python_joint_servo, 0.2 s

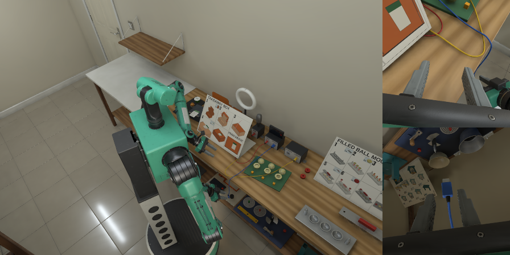R joints 6 25 -79 95 -38 -77 105, 345 -103 652, 71 -16 -68, 24 97 2, 33. L joints 65 47 -126 135 -25 -54 -89, 375 80 906, 59 -57 -57, -70 -72 0, 49. Torso joints 739. Base. Camera -69 -954 2247, 21 69 -69, 91 -40 -12
right.servo_j([0.100, 0.442, -1.379, 1.657, -0.661, -1.344, 1.829])
right.gripper.move(0.033)
left.servo_j([1.134, 0.826, -2.191, 2.360, -0.428, -0.948, -1.552])
left.gripper.move(0.049)
torso.move(0.739)
base.move(0.000, 0.000, 0.000)

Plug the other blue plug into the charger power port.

right.servo_j([0.088, 0.374, -1.338, 1.577, -0.684, -1.393, 1.889])
